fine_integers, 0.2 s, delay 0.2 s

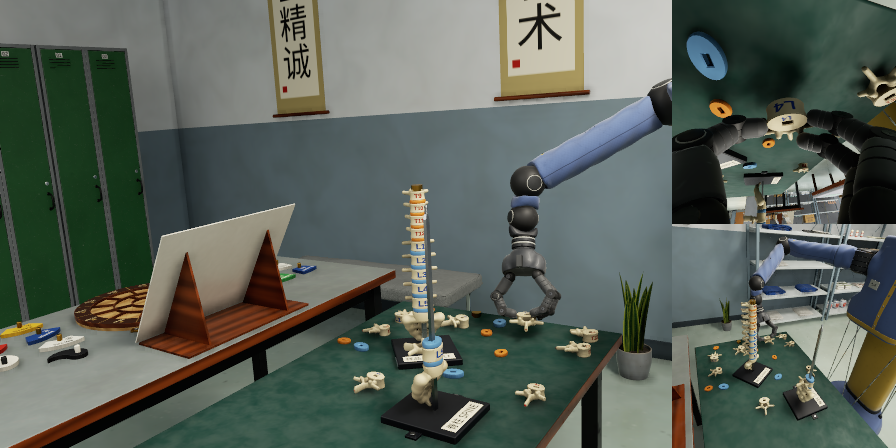R 628 -327 50, -16 43 -89, -98 -15 11, 39, tips 0 -30 158, 15 35 161, -15 27 158. Base. Camera 55 1116 596, 62 -77 -18, -79 -61 -7
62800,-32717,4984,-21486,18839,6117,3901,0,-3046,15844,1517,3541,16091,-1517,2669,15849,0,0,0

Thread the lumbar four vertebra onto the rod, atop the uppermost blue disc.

63447,-28000,12585,-19849,21193,5225,2435,0,-2649,15680,1517,2999,15953,-1517,2725,15888,0,0,0
